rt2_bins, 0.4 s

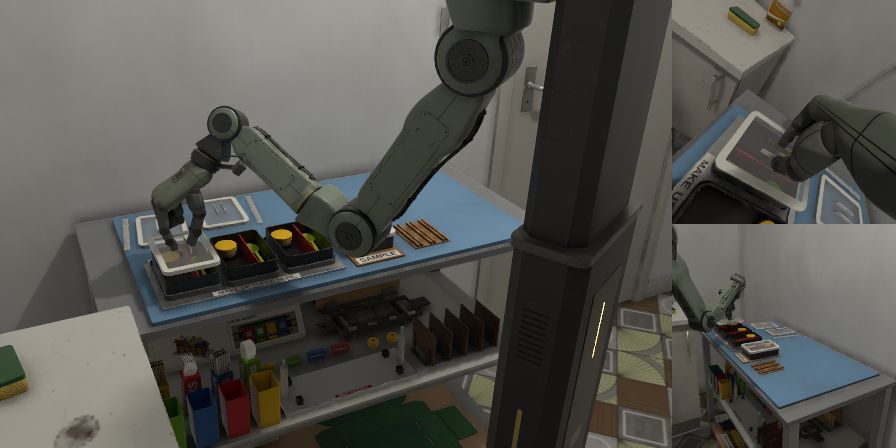R 619 200 928, 0 0 -100, 45 89 0, 8, tips 19 36 148, 21 73 151, 9 54 76, -14 51 68. Base. Camera -414 986 1599, 55 -70 -45, -78 -62 1

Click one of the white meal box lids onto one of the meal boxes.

0 128 129 120 128 128 126 255 128 128 128 128 128 128 128 128 128 128 128 128 128 128 128
